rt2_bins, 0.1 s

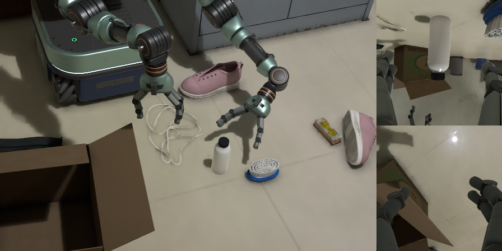R 689 -11 387, 17 4 -99, 49 86 12, 88, tips 0 -53 146, 12 52 147, -12 52 147. L 599 315 110, 44 -78 -44, 87 49 0, 126, tips 0 75 145, 12 -74 147, -12 -74 147. Camera 1808 -464 1641, -62 30 -73, 36 93 8

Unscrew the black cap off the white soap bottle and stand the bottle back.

0 128 128 128 128 128 128 76 128 128 128 128 128 128 128 128 128 133 121 125 128 128 128 21 128 123 128 128 133 128 128 133 128
